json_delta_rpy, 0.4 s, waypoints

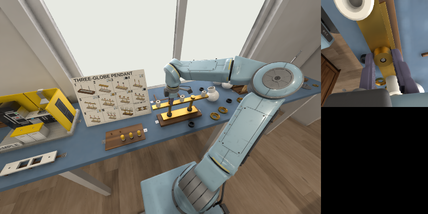R 442 -48 1019, 0 0 -100, 99 -12 0, 25. Base. Camera 18 158 1430, 69 -23 -69, -32 -95 0

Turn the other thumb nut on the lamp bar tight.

{"arm": {"position": {"x": 3.8, "y": 7.7, "z": 0.0}, "rotation": {"roll": 0.0, "pitch": 0.0, "yaw": -37.3}, "grip": 0.11}}
